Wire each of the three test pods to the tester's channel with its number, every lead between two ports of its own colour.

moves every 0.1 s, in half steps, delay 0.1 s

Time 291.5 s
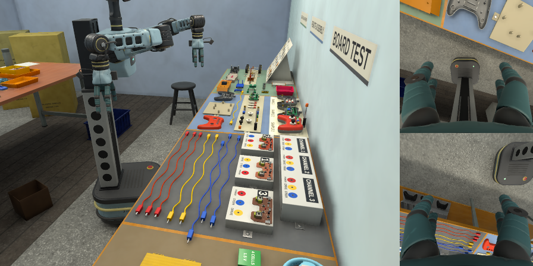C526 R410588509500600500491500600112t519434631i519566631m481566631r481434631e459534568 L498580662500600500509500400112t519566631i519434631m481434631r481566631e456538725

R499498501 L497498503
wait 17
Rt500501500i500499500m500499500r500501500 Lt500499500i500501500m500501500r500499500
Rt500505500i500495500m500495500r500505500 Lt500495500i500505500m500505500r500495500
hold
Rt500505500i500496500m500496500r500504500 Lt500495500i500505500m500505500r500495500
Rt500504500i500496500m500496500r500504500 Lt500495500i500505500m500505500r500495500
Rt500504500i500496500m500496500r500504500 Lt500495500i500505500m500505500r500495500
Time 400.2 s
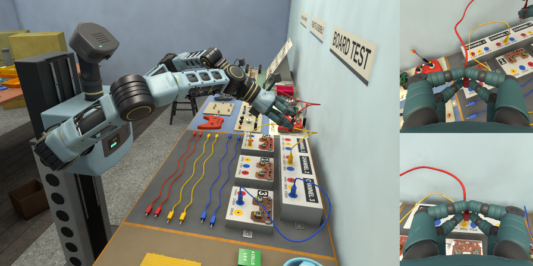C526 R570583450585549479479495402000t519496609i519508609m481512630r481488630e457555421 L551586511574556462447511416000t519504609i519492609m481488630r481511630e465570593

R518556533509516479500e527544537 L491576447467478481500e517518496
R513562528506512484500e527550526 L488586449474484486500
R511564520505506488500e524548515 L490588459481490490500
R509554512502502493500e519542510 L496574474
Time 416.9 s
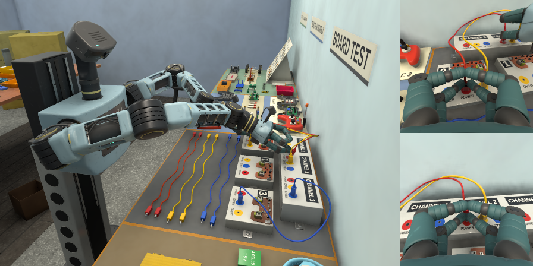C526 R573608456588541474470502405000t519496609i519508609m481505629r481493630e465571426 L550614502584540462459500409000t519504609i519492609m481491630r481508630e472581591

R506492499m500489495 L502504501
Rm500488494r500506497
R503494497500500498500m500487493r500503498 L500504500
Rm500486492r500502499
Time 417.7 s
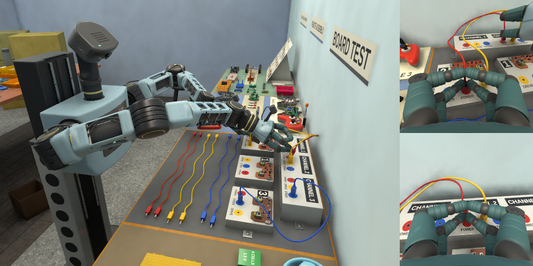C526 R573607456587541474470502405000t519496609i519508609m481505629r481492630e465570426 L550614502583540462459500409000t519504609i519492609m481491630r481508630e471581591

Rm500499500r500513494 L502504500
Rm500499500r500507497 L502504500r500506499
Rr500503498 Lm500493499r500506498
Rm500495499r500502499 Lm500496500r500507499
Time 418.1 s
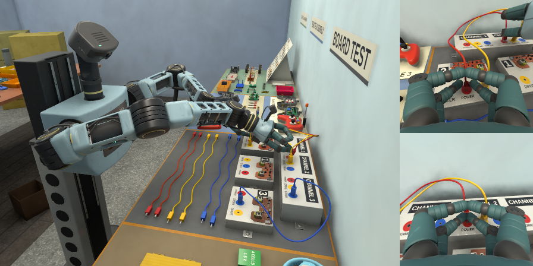C526 R573607456587541474470502405000t519496609i519508609m481507630r481494630e465570425 L550615503583541462459500409000t519504609i519492609m481485629r481515629e472581591

Rm500493498r500502499 Lm500498501r500503501
Rm500492498r500502499 Lm500500502r500500502
Rm500491497 Lm500501502r500498502
hold
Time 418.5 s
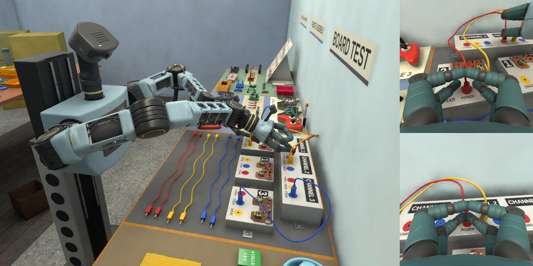C526 R573607456587541474470502405000t519496609i519508609m481505630r481492630e465570425 L550615502583541462459500409000t519504609i519492609m481482630r481519630e472581591

Rm500492496
Rm500493496
Rm500494496
Rm500495496
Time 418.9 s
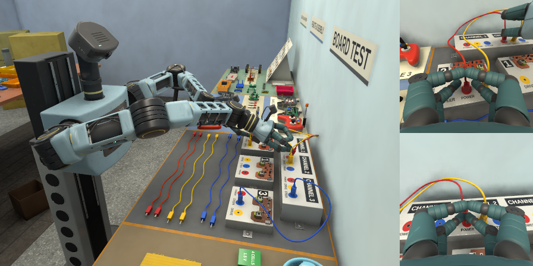C526 R573607456587541474470502405000t519496609i519508609m481504629r481491630e465570425 L550615502583541462459500409000t519504609i519492609m481483631r481517631e472581591

Rm500496496
Rm500505501r500497500
Rm500511502r500493499
Rm500511503r500494499
Rm500509502r500494499
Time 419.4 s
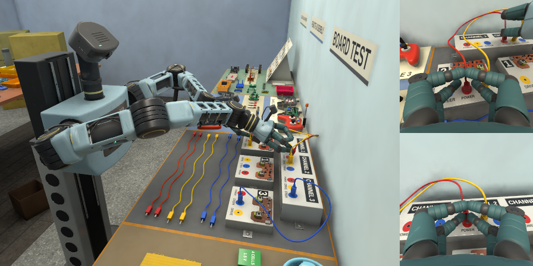C526 R574607456587541474470502405000t519496609i519508609m481510630r481489629e465570425 L550615503583541462459500409000t519504609i519492609m481483631r481517631e472581591

Rr500491500
Rr500494501
Rr500498502
hold
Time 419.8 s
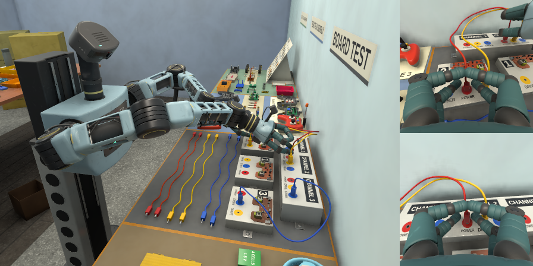C526 R574607456587541474470502405000t519496609i519508609m481517631r481481629e465570425 L550615502583541462459500409000t519504609i519492609m481483631r481517631e471581591

hold
hold
hold
hold
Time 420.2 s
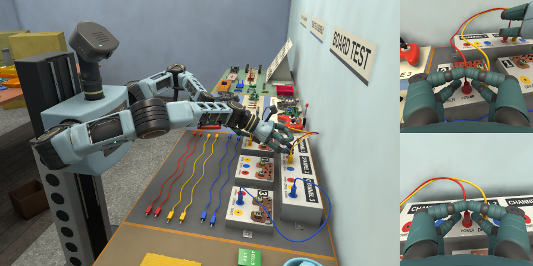C526 R574607456588541474470502405000t519496609i519508609m481517631r481483631e465570425 L550615502583541462459500409000t519504609i519492609m481483631r481517631e471581591

R500492498
R501488496
R503482495
R503482495
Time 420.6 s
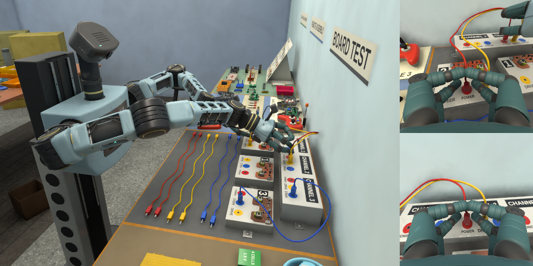C526 R574606455587541474470502405000t519496609i519508609m481517631r481483631e465570426 L550615502583541462459500409000t519504609i519492609m481483631r481517631e471581591

hold
R500494498
hold
hold
hold
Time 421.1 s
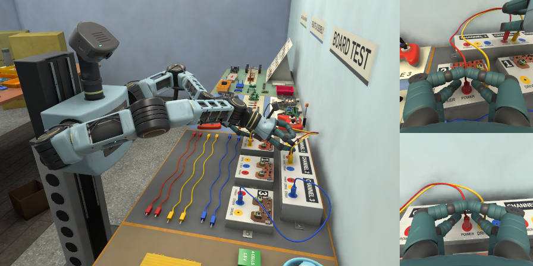C526 R575604455587541474470502405000t519496609i519508609m481517631r481483631e465570426 L550615502583541462459500409000t519504609i519492609m481483631r481517631e471581591

Rm500490498r500510499
R498498499
Rm500490498r500510499
Rm500494499r500507499
Rm500492498r500508498
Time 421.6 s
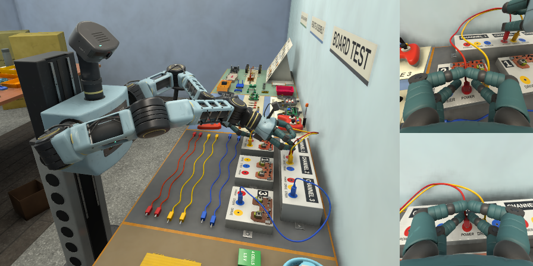C526 R575604455588541474470502405000t519496609i519508609m481509630r481490630e465570426 L550615502583541462459500409000t519504609i519492609m481483631r481517631e471581591

Rm500490497r500512496
Rm500489497r500513495
Rm500488495r500514493
Rm500486494r500515493
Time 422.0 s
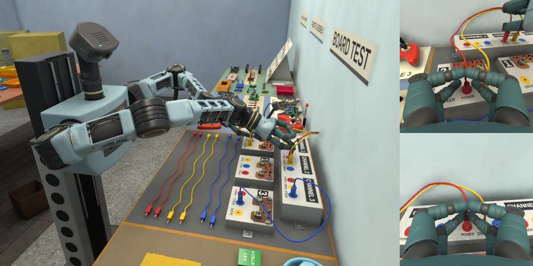C526 R575604455588541474470502405000t519496609i519508609m481509631r481492631e465570426 L550615502583541462459500409000t519504609i519492609m481483631r481517631e471581591

Rm500485493
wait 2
R494500499
R490502500
R490506500
R492512500
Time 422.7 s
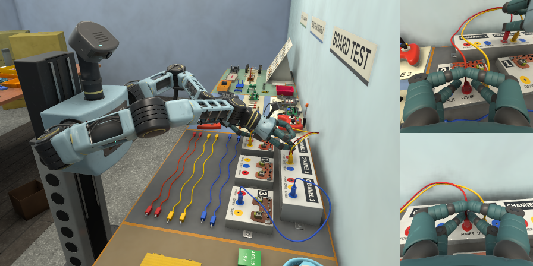C526 R574604455588540474470502405000t519496609i519508609m481509631r481492631e464569425 L550615502583541462459500409000t519504609i519492609m481483631r481517631e471581591

R496518499
R498522499
R500524498
R500522498
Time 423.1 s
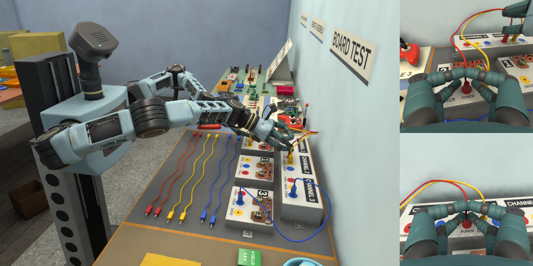C526 R574606456588540474470502405000t519496609i519508609m481509631r481492631e465570425 L550615503583540462459500409000t519504609i519492609m481483631r481517631e472581591

R501522498m500492496r500506497
R503518497m500490495r500508495
Rm500488494r500510495
R503514497m500485493r500514493
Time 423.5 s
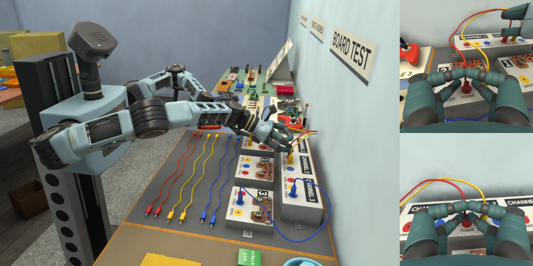C526 R574607456588540473470502405000t519496609i519508609m481509630r481491630e465570425 L550614503583540462459500409000t519504609i519492609m481483631r481517631e472581591

R502508500m500485493
R498502500
hold
R498502499
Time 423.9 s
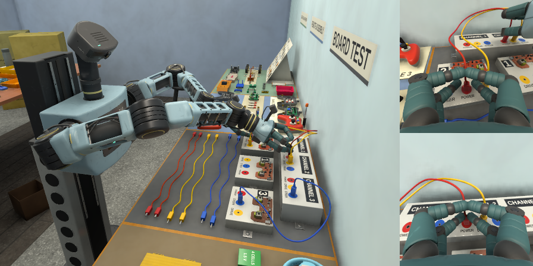C526 R574607456588540474470502405000t519496609i519508609m481508630r481491630e465570425 L550615502583541462459500409000t519504609i519492609m481483631r481517631e472581591

hold
hold
Rm500508500r500492500
Rm500507499r500494499
Rr500494499
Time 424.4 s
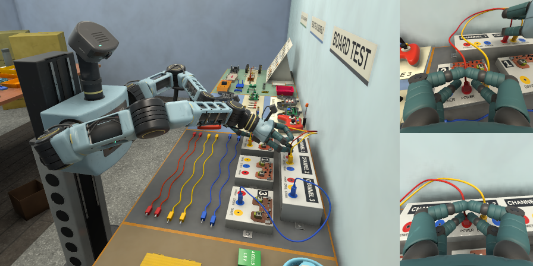C526 R574607455588540474470502405000t519496609i519508609m481509630r481490630e465570425 L550615502583541462459500409000t519504609i519492609m481483631r481517631e472581591

Rm500506498r500493499
Rm500505501r500496501
Rm500503501r500498501
Rm500500502r500500502
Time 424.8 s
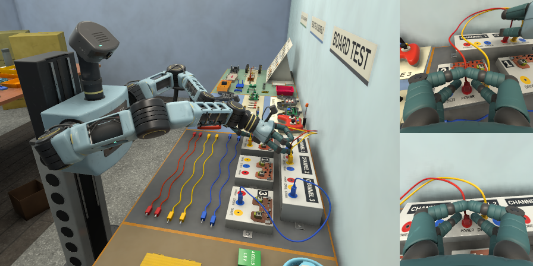C526 R574607456588541474470502405000t519496609i519508609m481517629r481482629e465570425 L550615503583541462459500409000t519504609i519492609m481483631r481517631e471581591

Rr500501501
Rr500501501
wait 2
R486492503 L488492503
R476484504 L477484508
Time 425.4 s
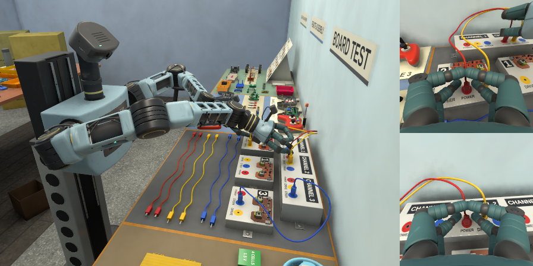C526 R574607456587541474470502405000t519496609i519508609m481517631r481483631e465570425 L550615502583541462459500409000t519504609i519492609m481483631r481517631e471581591

R462474505499498502500 L468470514504502501500
R457468500497494505500 L464462515509506504500
R457468494496492509500 L470460513514510507500e475482514
R462472487493490512500 L478462510518514508500
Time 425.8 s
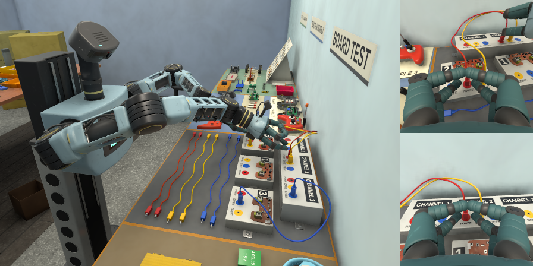C526 R567602456587542475473500404000t519496609i519508609m481517631r481483631e462563420 L545609505581544462456503410000t519504609i519492609m481483631r481517631e467580595

R460472479490486517500 L483460508523516511500
R456466472489482521500 L483456508528520512500
R451462467486478526500 L483452506532524515500
R448460463484478528500e465462447 L483450506535526516500
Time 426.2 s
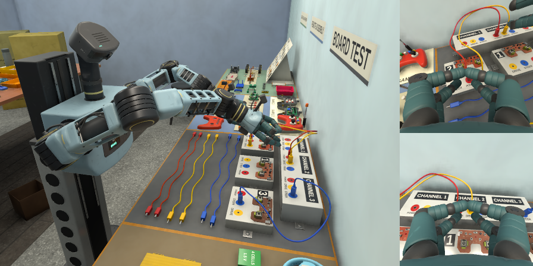C526 R560597452584550480483491402000t519496609i519508609m481517631r481483631e457557412 L542603507574555461446513417000t519504609i519492609m481483631r481517631e465576595

R449462461484476528500e465468451 L483452506537528516500
R452464462484476528500 L483454506537528516500
R452468462484476528500 L482460509537528516500
R452474462484476528500 L480466509537528518500
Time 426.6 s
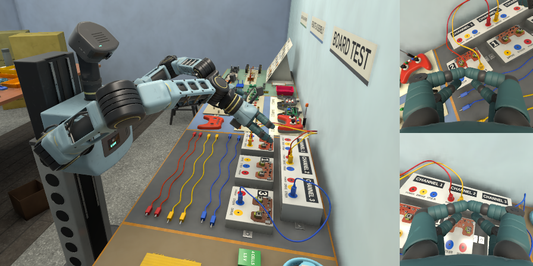C526 R552592446577562486499480402000t519496609i519508609m481517631r481483631e451552403 L539595509562570464432524430000t519504609i519492609m481483631r481517631e466570593

R450480463484476528500 L478474511537526518500
R449484461484476528500 L478482511537526516500
R445490458483476531500 L480490511534524514500
R439498453481474533500 L482496511530522513500
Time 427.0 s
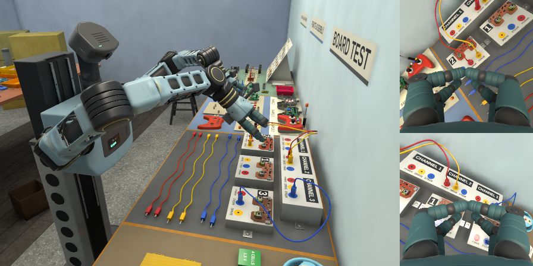C526 R543589440568573490517471406000t519496609i519508609m481517631r481483631e446551396 L536592511549582471420530448000t519504609i519492609m481483631r481517631e468565589

R435506452479472534500 L482500512528518512500
R432514450479470534500 L480504513526518512500
R432520450480472536500 L480506513525518510500
R432524450480472536500 L479510513525518510500
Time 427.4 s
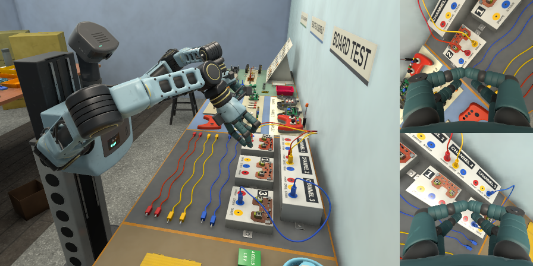C526 R533591433556582491536466413000t519496609i519508609m481517631r481483631e443551390 L533593513541589479413531461000t519504609i519492609m481483631r481517631e469563587

R432526450480472536500 L479514515525518510500e505486486
R432526449480472536500 L479518517526518512500
R430526449480472536500 L478522518526518512500
R430526449480472536500e480504478 L478522518525518510500
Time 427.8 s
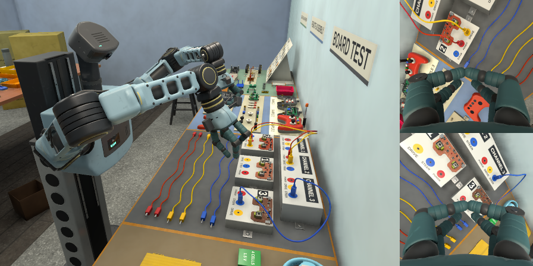C526 R521595424540591489556466425000t519496609i519508609m481517631r481483631e439553384 L530595516533593488408530475000t519504609i519492609m481483631r481517631e469561585

R430528449480470536500 L479524515525516510500
R428528449480472536500 L479524515523516511500
R428528449480472536500 L481524515523516511500
R429528451480472536500 L481524515523516511500
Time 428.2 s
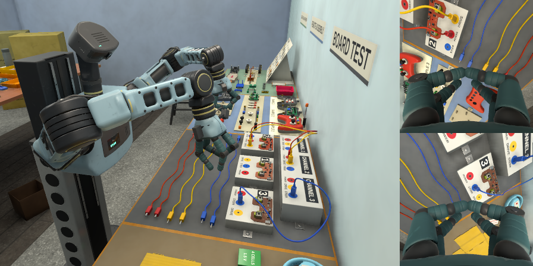C526 R508601414522596483577472442000t519496609i519508609m481517631r481483631e434554379 L526600520526597500404526490000t519504609i519492609m481483631r481517631e471561583

R433532452480472536500 L481524515523516511500
R435536454479472534500 L479528515525518510500
R443538458481474531500 L477534516528522512500
R448538465482478529500 L477540516532524515500
